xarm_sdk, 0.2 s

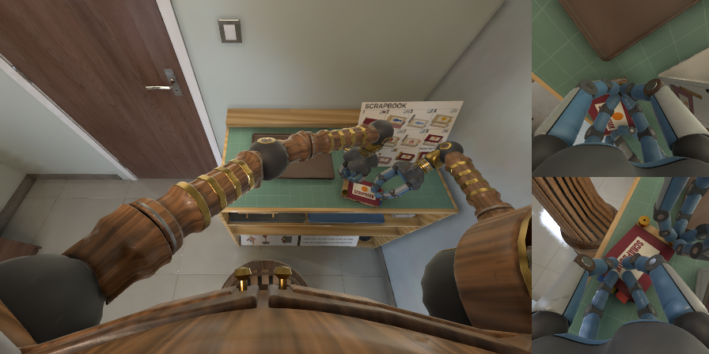R 473 -496 44, -25 72 -65, 82 -19 -54, 17, tips 0 -18 179, 18 -1 179, 0 18 179, -19 0 179. L 557 -391 48, 0 0 -100, 98 17 0, 6, tips 0 12 176, 14 0 177, 0 -13 177, -15 1 177. Base. Camera 100 -6 848, 50 -1 -87, -3 -100 0
right.set_servo_cartesian([473.3, -496.4, 43.5, -140.3, -32.9, 52.7])
right.set_gripper_position(74)
right.move_thumb(0.0, -18.3, 179.3)
right.move_index(17.9, -0.5, 178.7)
right.move_middle(-0.2, 18.4, 179.0)
right.move_ring(-18.5, 0.0, 178.8)
left.set_servo_cartesian([556.6, -391.5, 48.1, -179.9, -0.3, 100.0])
left.set_gripper_position(26)
left.move_thumb(0.0, 12.0, 176.5)
left.move_index(14.2, 0.0, 177.5)
left.move_middle(-0.2, -13.5, 177.0)
left.move_ring(-15.1, 1.2, 177.3)
base.move(0.0, 0.0, 0.0)

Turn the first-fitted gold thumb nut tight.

right.set_servo_cartesian([472.6, -495.3, 36.4, -140.1, -32.8, 52.7])
right.set_gripper_position(105)
right.move_index(18.3, -0.4, 178.9)
right.move_middle(-6.1, 25.4, 182.0)
right.move_ring(-33.3, 11.8, 184.6)
left.set_servo_cartesian([556.9, -391.9, 44.0, -179.9, -0.1, 76.3])
left.set_gripper_position(0)
left.move_thumb(0.0, -5.5, 164.9)
left.move_index(-13.8, 0.0, 157.5)
left.move_middle(-0.2, 14.0, 157.5)
left.move_ring(13.4, 0.2, 157.8)
base.move(0.1, -0.1, 0.0)
